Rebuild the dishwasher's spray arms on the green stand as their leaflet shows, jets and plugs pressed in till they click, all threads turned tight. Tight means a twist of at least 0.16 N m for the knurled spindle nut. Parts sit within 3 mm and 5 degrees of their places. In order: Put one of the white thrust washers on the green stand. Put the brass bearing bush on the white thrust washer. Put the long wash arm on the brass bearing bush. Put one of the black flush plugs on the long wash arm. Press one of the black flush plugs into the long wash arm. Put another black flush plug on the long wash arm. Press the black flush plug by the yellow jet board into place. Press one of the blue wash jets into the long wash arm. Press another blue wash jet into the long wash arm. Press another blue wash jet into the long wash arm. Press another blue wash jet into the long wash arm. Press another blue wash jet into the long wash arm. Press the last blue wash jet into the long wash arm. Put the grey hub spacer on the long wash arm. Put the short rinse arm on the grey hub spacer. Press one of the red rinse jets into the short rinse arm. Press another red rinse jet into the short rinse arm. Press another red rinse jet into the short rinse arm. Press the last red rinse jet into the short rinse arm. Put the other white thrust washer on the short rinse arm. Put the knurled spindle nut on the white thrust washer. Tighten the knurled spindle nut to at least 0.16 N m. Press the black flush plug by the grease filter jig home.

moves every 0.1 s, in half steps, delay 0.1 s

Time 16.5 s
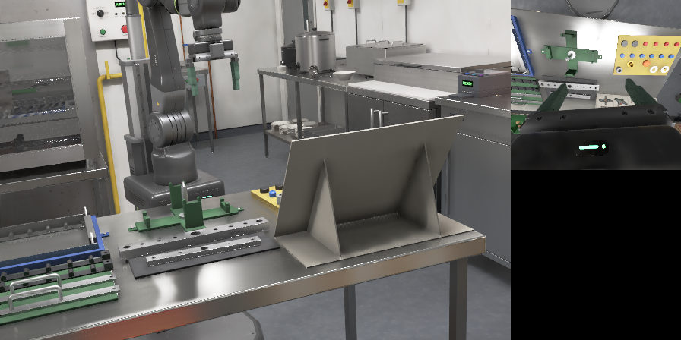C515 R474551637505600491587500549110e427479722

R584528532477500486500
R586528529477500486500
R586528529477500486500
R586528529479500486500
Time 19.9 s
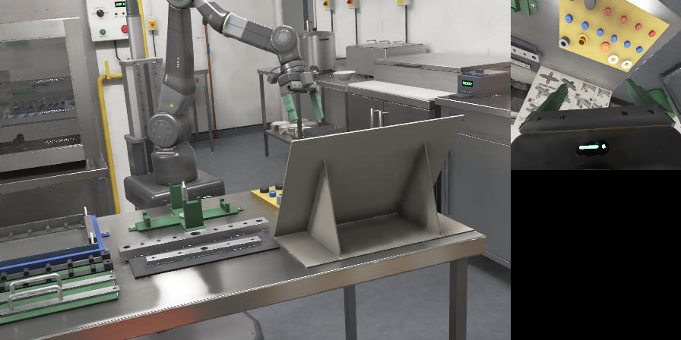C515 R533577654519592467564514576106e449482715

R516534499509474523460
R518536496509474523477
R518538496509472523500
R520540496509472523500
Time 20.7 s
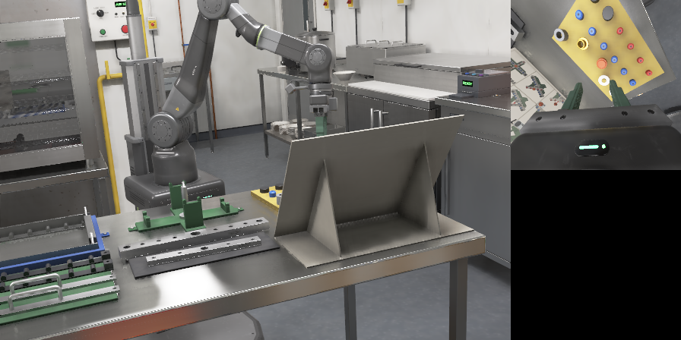C515 R542594652494598483520518596051e474492706

R514532497509472523500
R512528498509472523500
R509526496509472523500
R507524496509474523500
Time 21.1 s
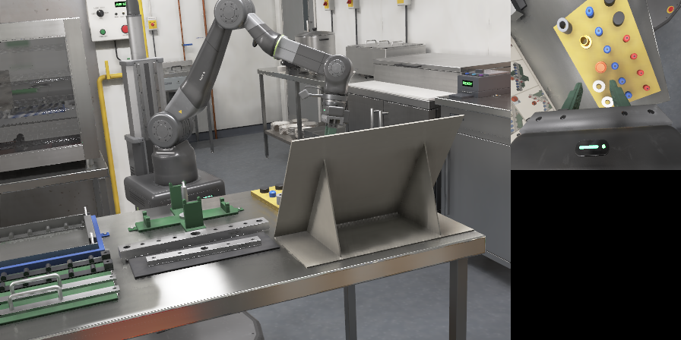C515 R545601651480597487496513599051e486500702

R507524496509474523500
R506520499509472523500
R508522498508474521500
R517538494505482513500
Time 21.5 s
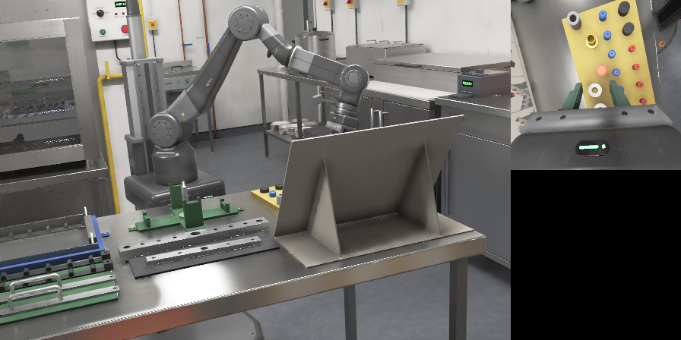C515 R547607651466593488474503597051e496508699

R527556492502492508500
R522552496
R512536498
R502514500500500498500
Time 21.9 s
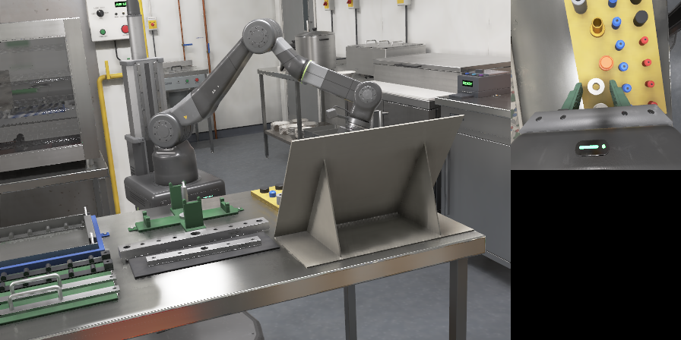C515 R552617649461591487468500595051e505518697

R498502500
hold
hold
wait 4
R498512500
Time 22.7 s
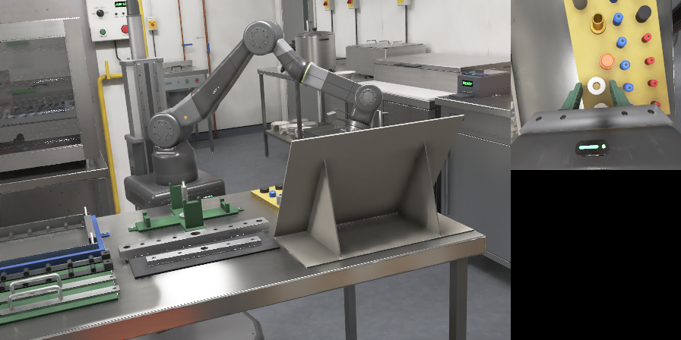C515 R553619649461591487468500595051e506519697

R498526502500498500500
R498532502
R498528500
R496516501
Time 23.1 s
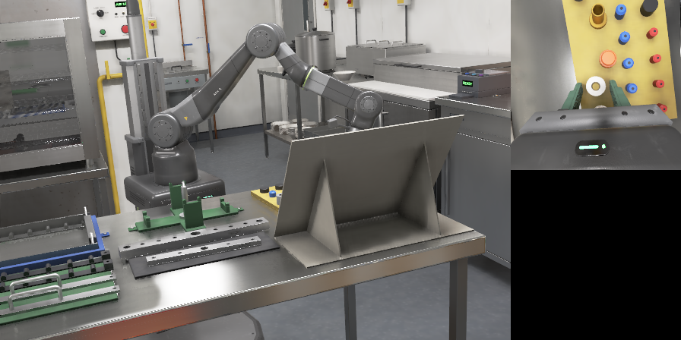C515 R553624649461591487467500595051e507522696

R496504501
hold
R498498500500500498460
R498500500500500500460
R498498500500500500460
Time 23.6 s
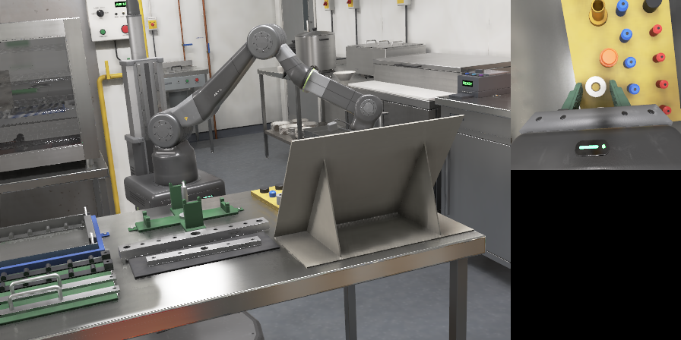C515 R553626649462591487467500595051e508522696

R498498500500500500460
R496498501500500500490
R496498501500500500490
R498498500500500500490
hold
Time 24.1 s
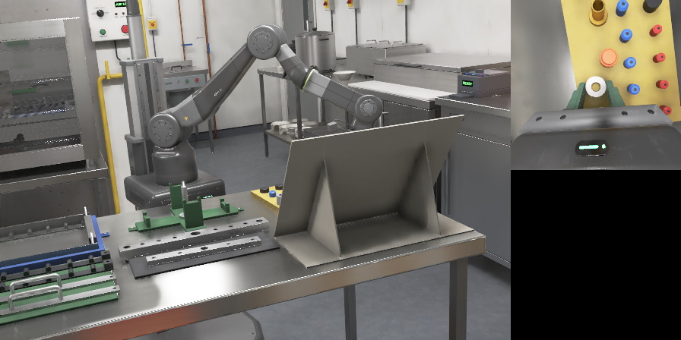C515 R553626649461591487467500595039e508523696

hold
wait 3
R496484501
R494470501
R485466497
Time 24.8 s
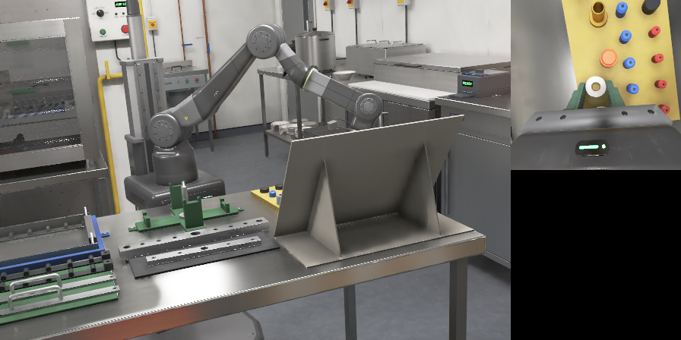C515 R553624649461591487467500595039e508522696

R470468494
R442470487
R418470480
R403472477
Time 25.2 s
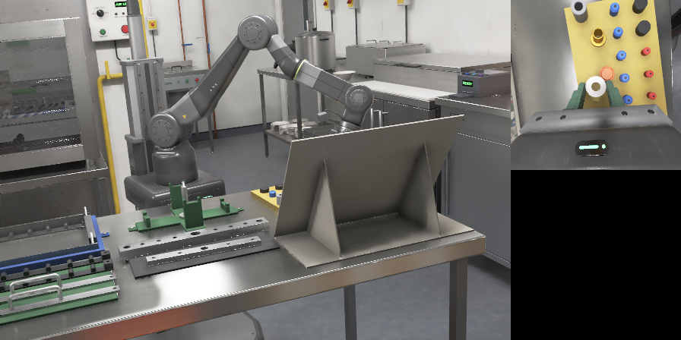C515 R544617647461591487467500595039e502515696

R399476476500500500500
R399480474
R399480474
R397480476
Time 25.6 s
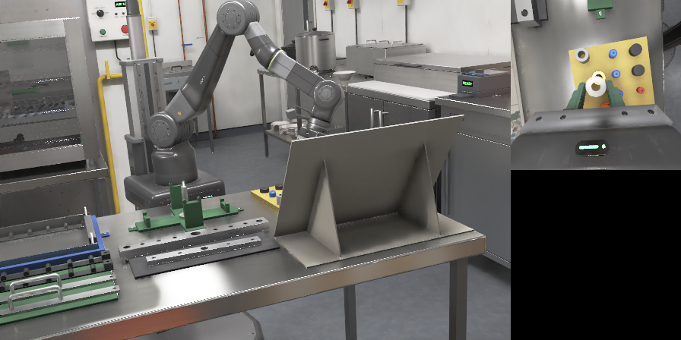C515 R522613641462592487467500595039e488504694

R397480476500500500500
R399480476
R399480474
R397482474
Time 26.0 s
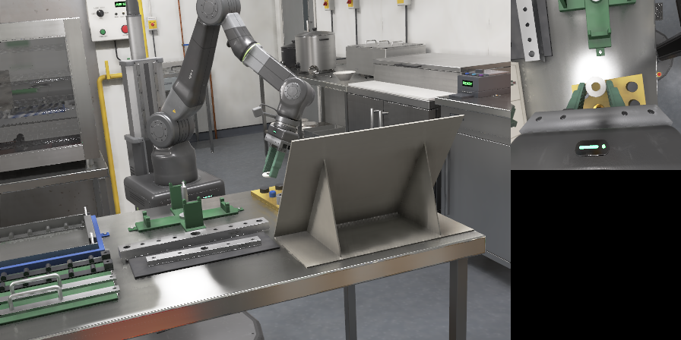C515 R500609635462592487467500594039e475496693

R397482476
R399480476
R399480476
R399482476
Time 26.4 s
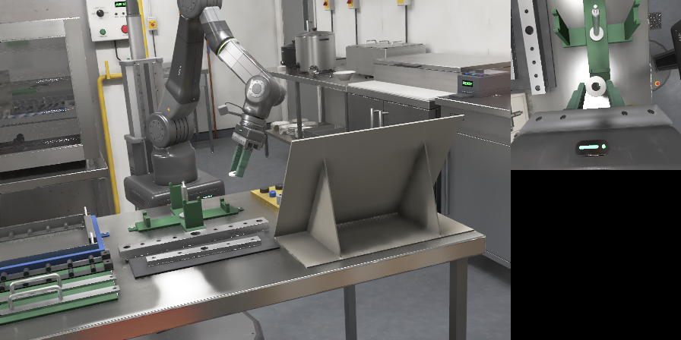C515 R477605629462592487467500595039e462490692

R401484477
R405486477
R412488477
R425492481
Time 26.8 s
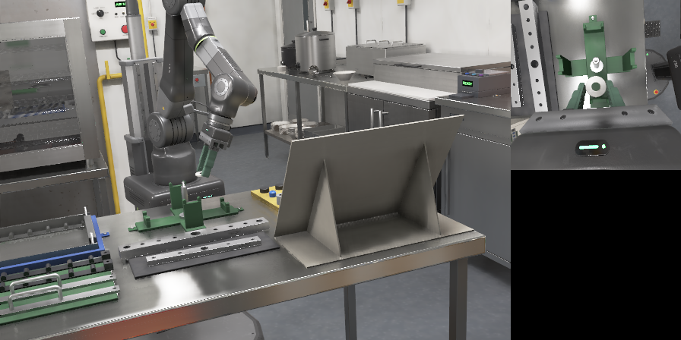C515 R456602624462592487467500595039e450486692

R440498486
R464506493
R485510499
R498508500
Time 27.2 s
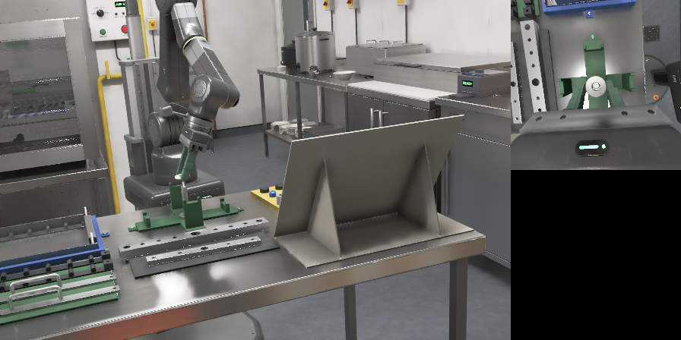C515 R445602621462592487467500595039e445485692

R500502500
hold
hold
hold
hold
R500500502
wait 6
R500508502
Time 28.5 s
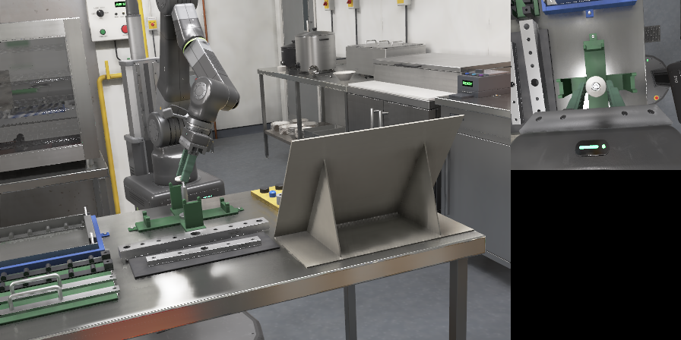C515 R445603621462592487467500595039e446486691

R502518502
R502522502
R500522502
R498522502
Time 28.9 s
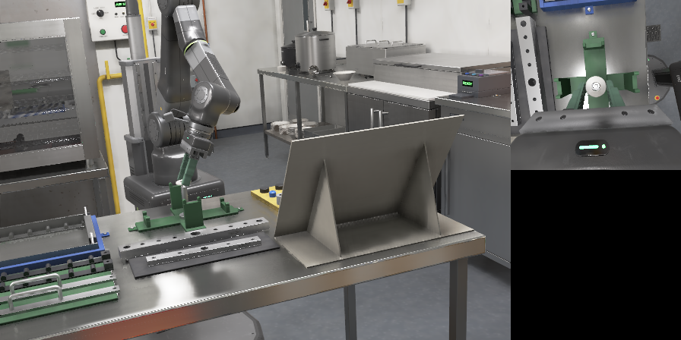C515 R445606621462591487467500595039e447487689

R498526500
R500540502
R500550502
R500554502
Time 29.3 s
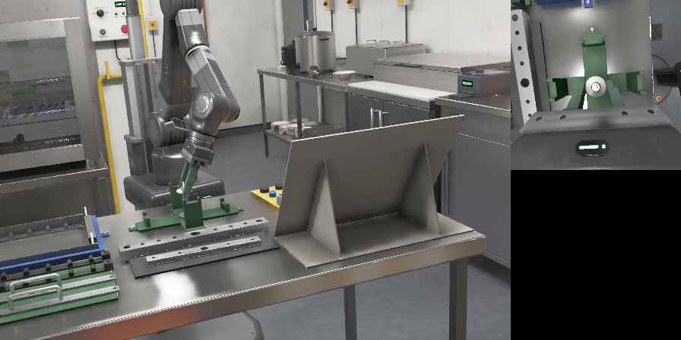C515 R445613621462591487467499595039e450489684

R500554502
R500546502
R500534502
R500516502
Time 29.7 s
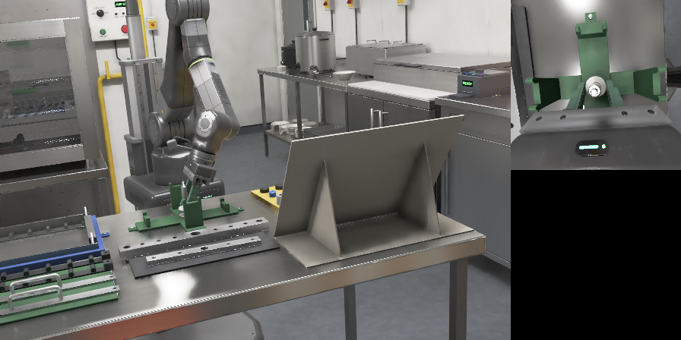C515 R445625621461591487467499595039e455494676

hold
hold
R500498502498502500510
hold
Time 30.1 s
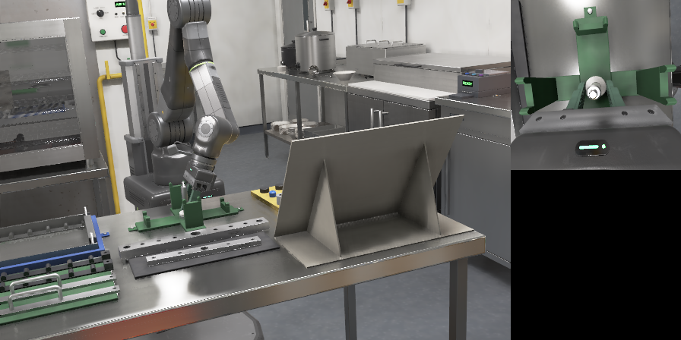C515 R445627621462591487468500595039e456495674

hold
hold
hold
hold
R498486500
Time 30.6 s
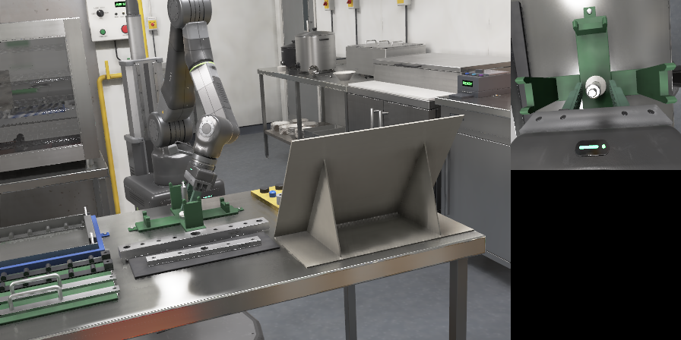C515 R445627621461591487468500595049e456495674

R500474502
R511472506
R526476509502500498500
R552478516503500495500
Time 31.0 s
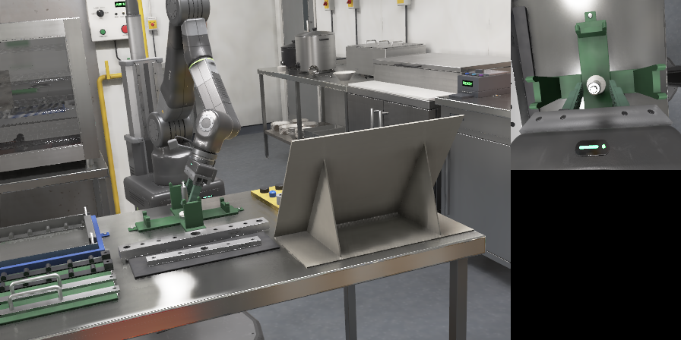C515 R446623621461591487468500595049e455493678

R574480524502500491491
R589484527505500485500
R598490529506500480500
R600492529506500480500
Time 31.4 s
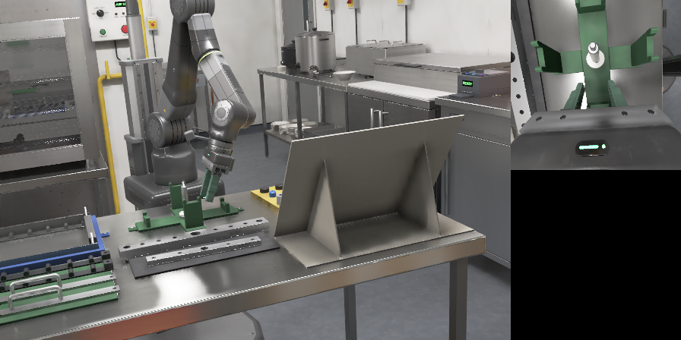C515 R462619626468594489468500595040e458491684

R600492529507500482500
R600492529507500482500
R600494530507500482500
R598494529507500482500
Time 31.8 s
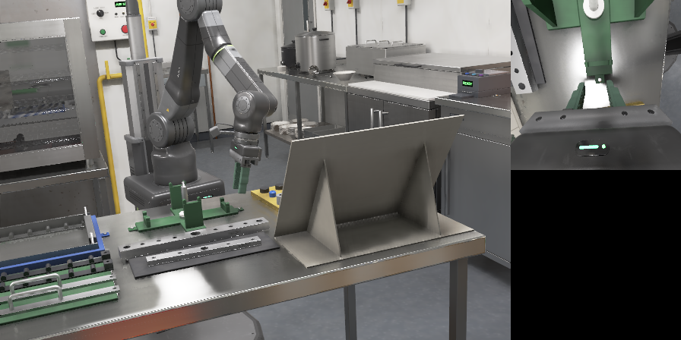C515 R484617632481598493468500595040e463491688

R595494527506500480500
R593496528508500478500
R587498527508500480500
R576500521505500487500
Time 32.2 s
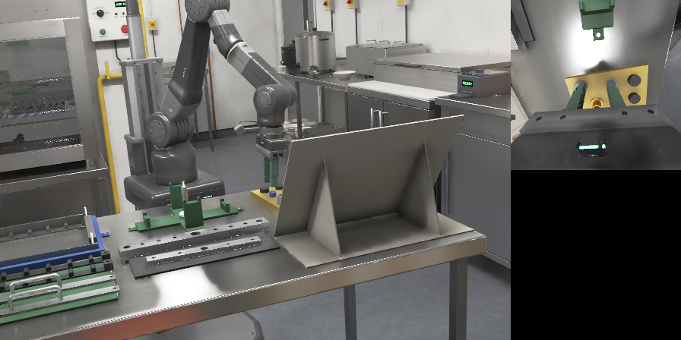C515 R505616638495600498468500595040e468493691

R563504518
R539508512
R516510507
R502506502
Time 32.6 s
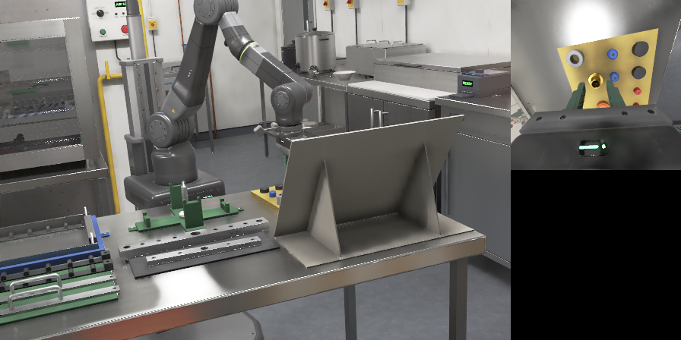C515 R519617642500600500468500595040e473495692

hold
R498498500
hold
hold
hold
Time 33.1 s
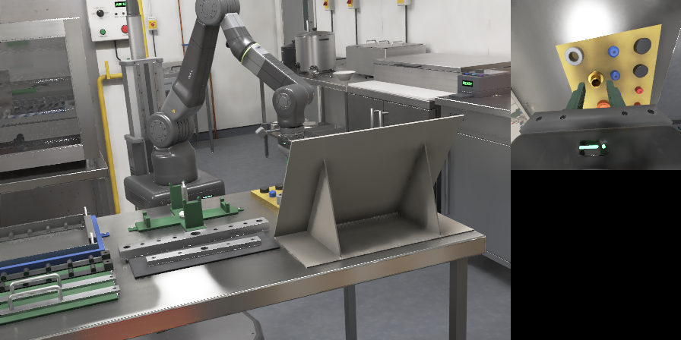C515 R520618642500600500468500595040e474496691

hold
R496498501
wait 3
R498512502
R498528502498500500500
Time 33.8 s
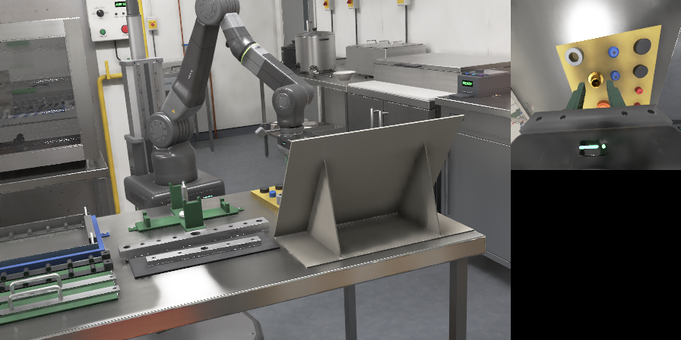C515 R520618642500600500468500595040e474496691

R500534500
R500530500
R498518500
hold
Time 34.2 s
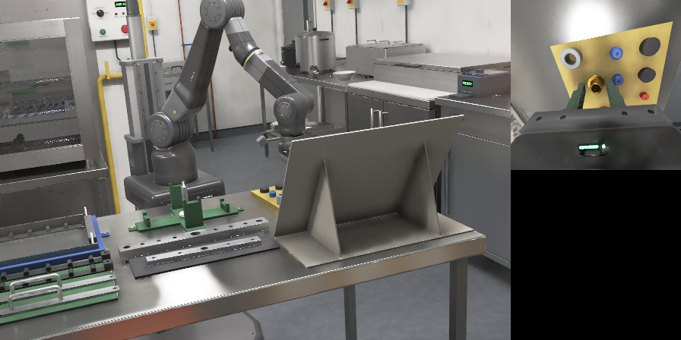C515 R520625642500600500468500595040e478499689

hold
R498498502500500500460
hold
R498498500
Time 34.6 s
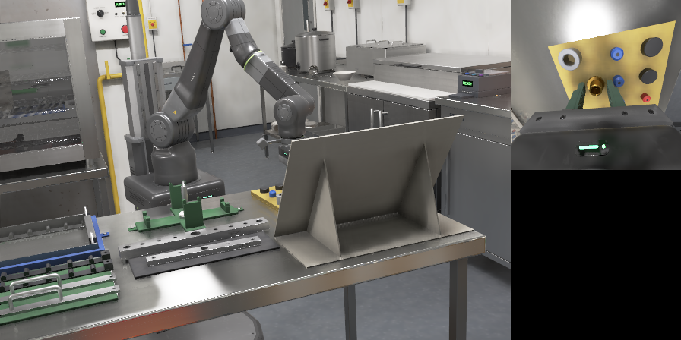C515 R520626642500600500468500595040e478499689

hold
hold
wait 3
R496484501
R492468500
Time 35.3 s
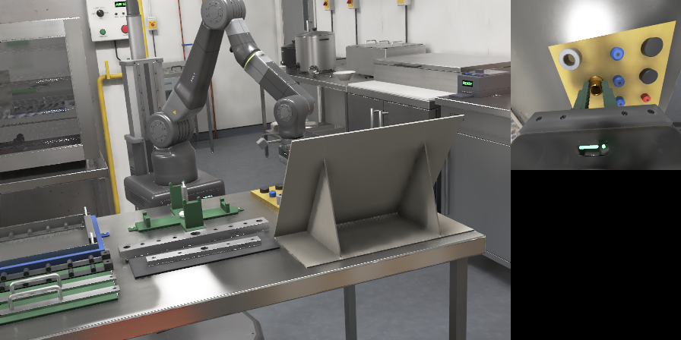C515 R520626642500600500468500595022e478499689

R477456497
R457450490
R433452483
R414458477
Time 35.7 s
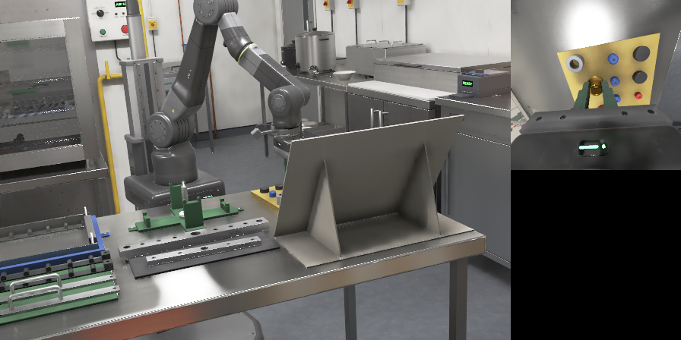C515 R515617641500600500468500595022e471494692

R405464475
R403468473
R401472473
R401474473
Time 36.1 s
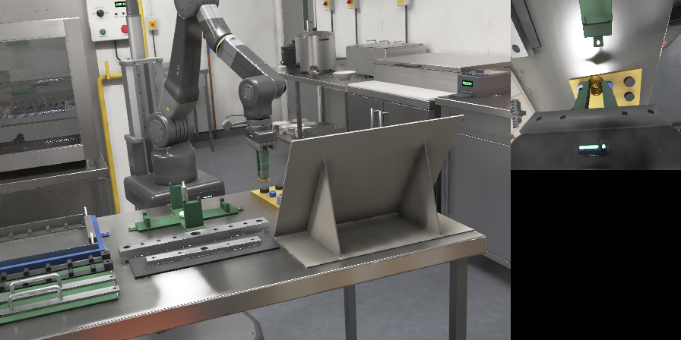C515 R496609635500600500468500595022e458488693

R401474473
R401474473
R403476473
R405476475
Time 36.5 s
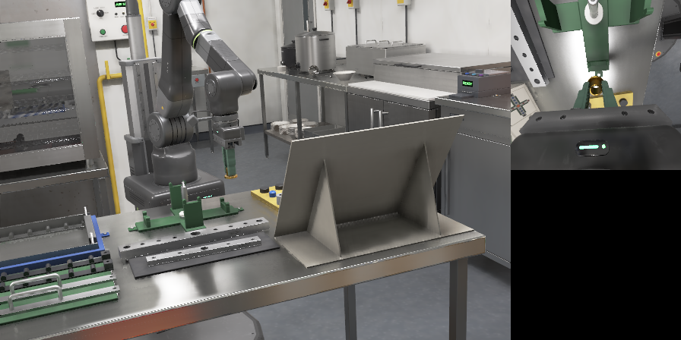C515 R474604629501600500468500595022e447485694

R407478476
R414482477
R427488480
R441494483
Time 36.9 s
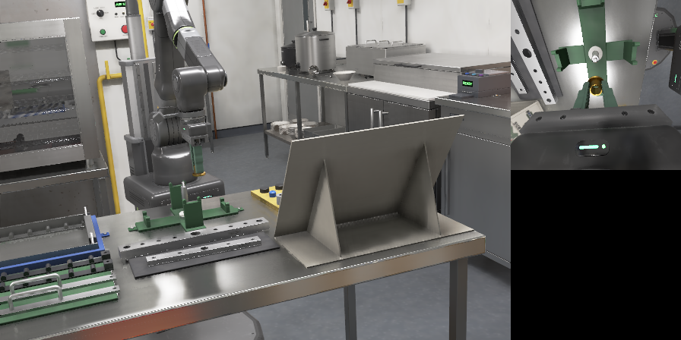C515 R454599623501600500468500595022e439483695

R465504491
R485512497
R496508501500500500500
hold
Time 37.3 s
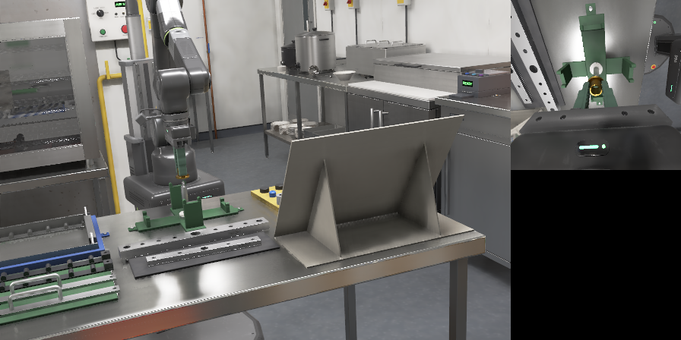C515 R445600621500600500468500595022e436484693

hold
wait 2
R502500502
hold
hold
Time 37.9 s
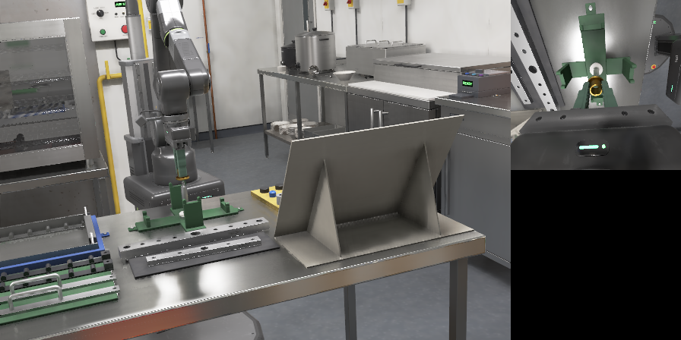C515 R445600621500600500468500595022e436484693

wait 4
R500508502
R500518502
R500522502
R498520502
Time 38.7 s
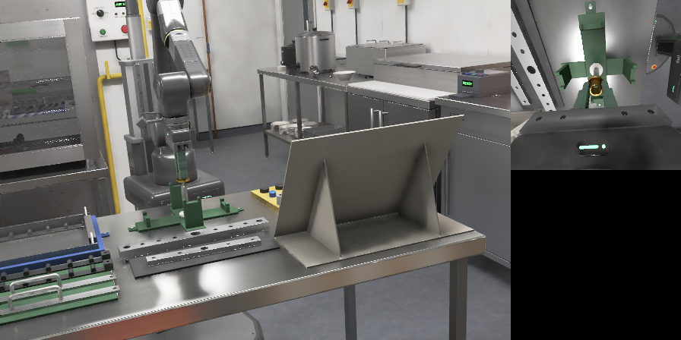C515 R445603621500600500468500595022e437484691

R498522502
R500526502
R500534502
R500544502
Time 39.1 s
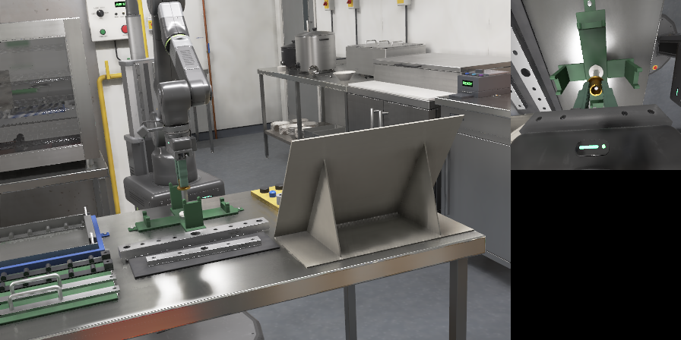C515 R445608621500600500468500595022e438486688

R500554502
R500556500
R500546502
R500534502
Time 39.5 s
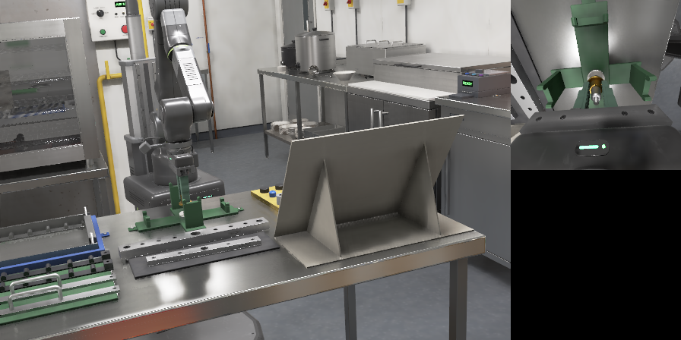C515 R445620621500600500468500595022e441489679

R500516502
hold
hold
R500500502500500500510
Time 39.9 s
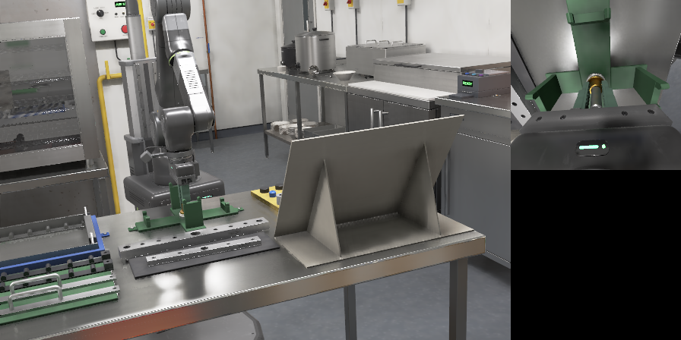C515 R445624621500600500468500595022e443491676

R500500502500500500509
hold
hold
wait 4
R498482500
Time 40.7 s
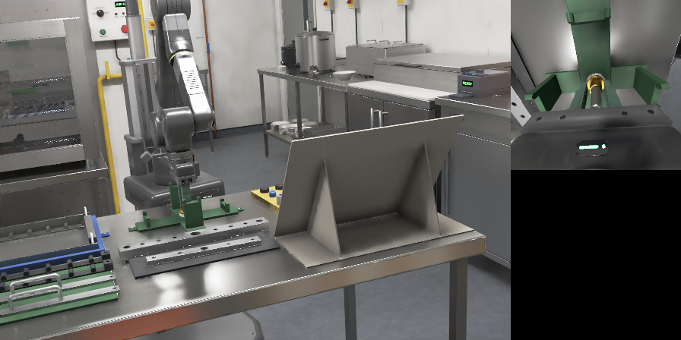C515 R445624621500600500468500595031e443491676

R498462500
R500438500
R502418500
R503404493
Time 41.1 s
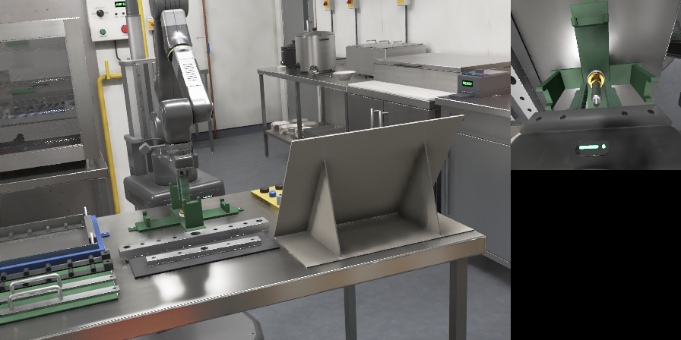C515 R445616621500600500468500595031e440488682

R503402487500500500527
R504418479
R506442470
R508472462502498500500
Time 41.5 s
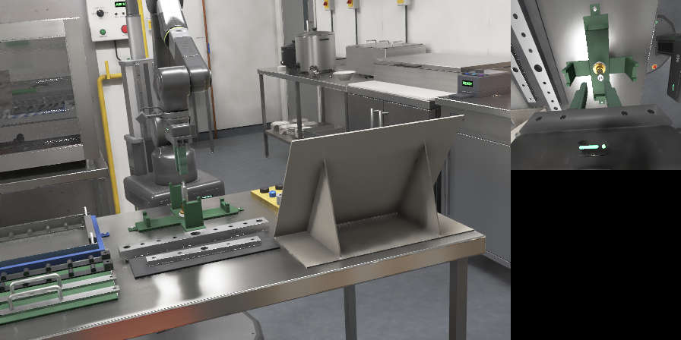C515 R446596618500600500468501595031e436484693

R511500455
R514524440
R518540427
R518548419498498500500
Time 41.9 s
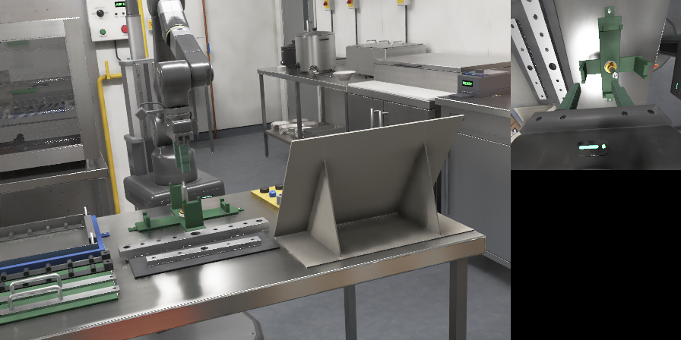C515 R448595607500600501467500594058e439487684

R520550416
R520552416
R518554421
R517556433500498500500
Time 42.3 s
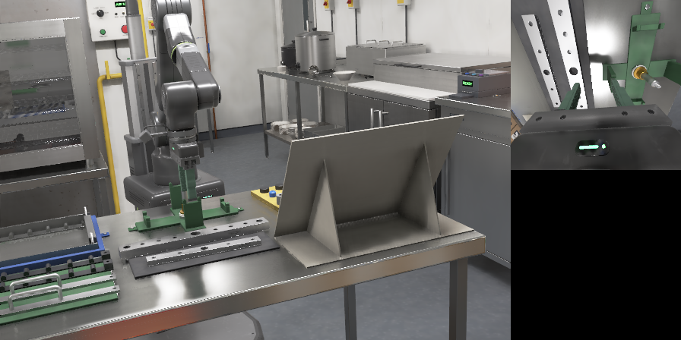C515 R453606588500600501466500594058e445497666

R512558451
R507552472
R502538489
R500518500
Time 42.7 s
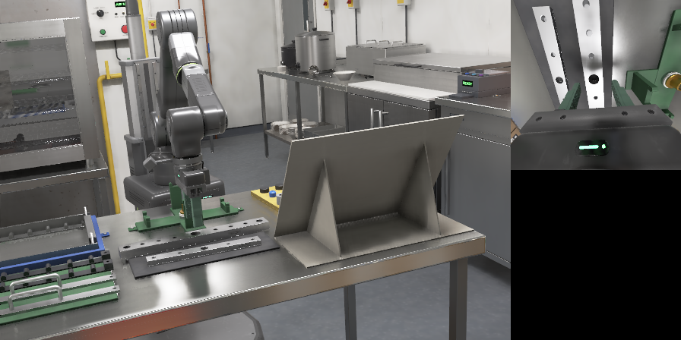C515 R456619576500600501465499594058e448508653

R500504502
hold
hold
R498512500498502500500
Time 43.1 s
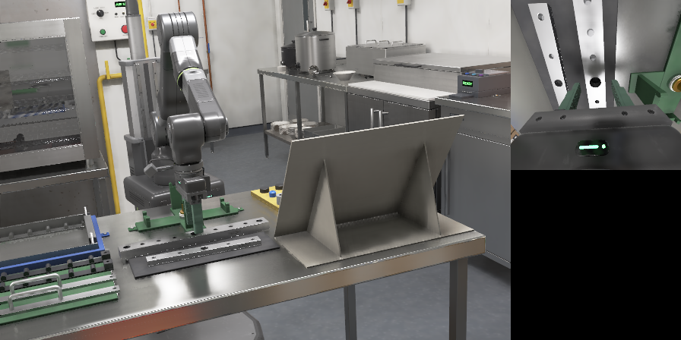C515 R456622576500600501465499594058e449510651

R496528499
R496534499
R498528500
R500516502
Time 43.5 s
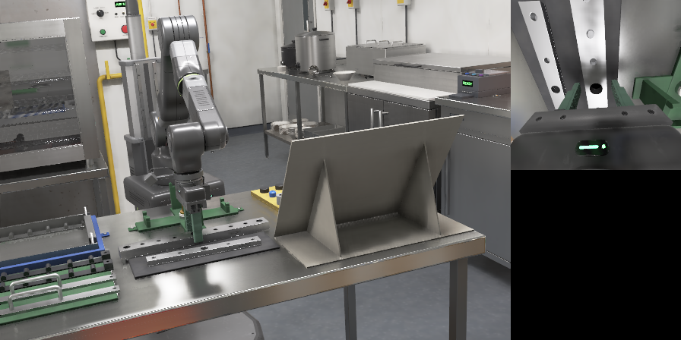C515 R455628575500600500466500594058e449512649

hold
hold
R500498502498500500460
R500498502500500500460
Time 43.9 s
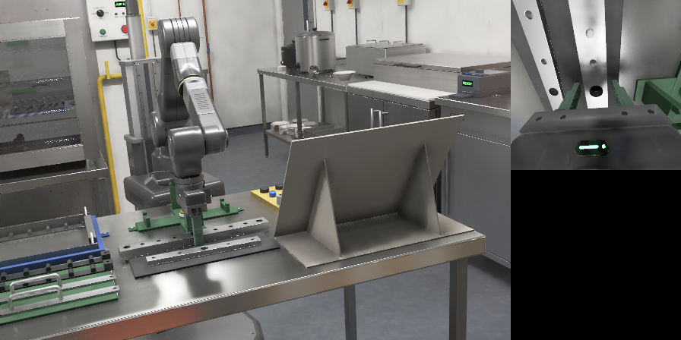C515 R455629575500600500466500594058e449513648

R500498502500500500460
hold
R498498502500500500460
R500498502500500500490
